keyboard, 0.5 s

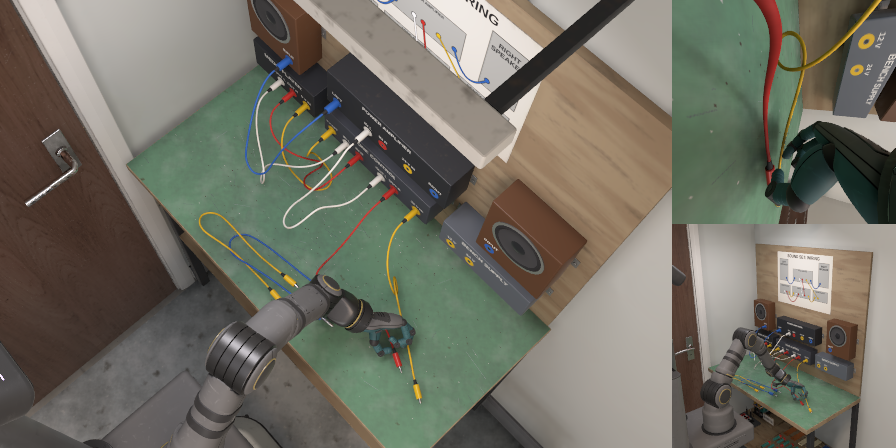R 120 1576 386, 28 73 -62, 93 -5 36, 8, tips 14 25 91, 15 55 91, 5 36 62. Base. Camera 1593, 0 92 39, 100 0 0

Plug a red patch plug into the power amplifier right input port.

> f12 s2 x1
